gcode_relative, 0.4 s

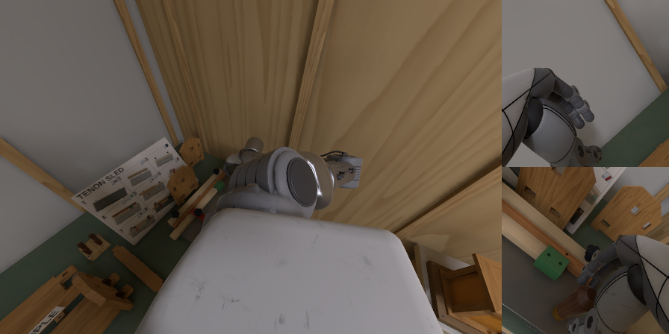R 242 -644 928, -2 -1 -100, 96 -29 -2, 44, tips 14 20 134, 26 80 135, 7 80 135, -11 43 71. L 692 118 1203, 33 -23 -91, -75 52 -41, 32, tips 15 -27 134, 25 -75 135, 7 -74 135, -11 -75 131. Base. Head -81 46. Camera 65 -81 1590, 11 -69 -72, -99 -16 0

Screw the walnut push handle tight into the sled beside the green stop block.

T1 G91 G1 X-0.7 Y-1.2 Z-1.1 A0.2 B0.2 C39.1 S43.9
T2 G91 G1 X0.7 Y-0.5 Z-0.3
